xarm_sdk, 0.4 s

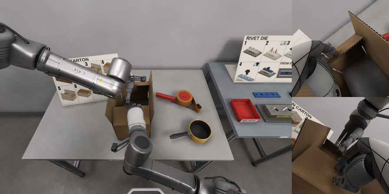R 480 60 1001, 53 6 -85, 84 9 53, 12, tips 17 39 133, 25 66 135, 7 68 136, -11 67 132. L 603 78 1022, -15 0 -99, -99 0 15, 104, tips 8 20 128, 25 -127 125, 7 -128 127, -12 -124 125. Base. Head 0 52. Camera 129 0 1590, 62 0 -79, 0 -100 0
right.set_servo_cartesian([480.0, 60.2, 1001.5, 148.1, 0.0, 96.1])
right.set_gripper_position(100)
right.move_thumb(16.7, 38.9, 133.1)
right.move_index(24.7, 66.1, 135.2)
right.move_middle(6.5, 68.5, 136.2)
right.move_ring(-11.4, 66.5, 131.7)
left.set_servo_cartesian([602.6, 77.8, 1022.1, 171.2, -0.1, -89.8])
left.set_gripper_position(850)
left.move_thumb(7.6, 19.7, 128.1)
left.move_index(25.1, -126.6, 125.5)
left.move_middle(6.8, -127.7, 127.4)
left.move_ring(-11.6, -124.0, 125.3)
base.move(0.0, 0.0, 0.0)
head.move(-0.1, 51.7)

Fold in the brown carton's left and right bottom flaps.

right.set_servo_cartesian([477.5, 57.6, 995.0, 147.9, 0.1, 97.1])
right.set_gripper_position(134)
right.move_thumb(15.8, 33.8, 134.6)
right.move_index(24.7, 65.4, 135.2)
right.move_middle(6.6, 66.9, 135.6)
right.move_ring(-11.4, 66.7, 131.7)
left.set_servo_cartesian([604.6, 89.2, 991.5, 178.6, 0.0, -89.9])
left.move_thumb(6.1, 29.5, 124.4)
left.move_index(24.8, -130.2, 122.9)
left.move_middle(5.7, -129.7, 122.2)
left.move_ring(-11.0, -131.2, 119.4)
base.move(0.0, -0.1, 0.0)
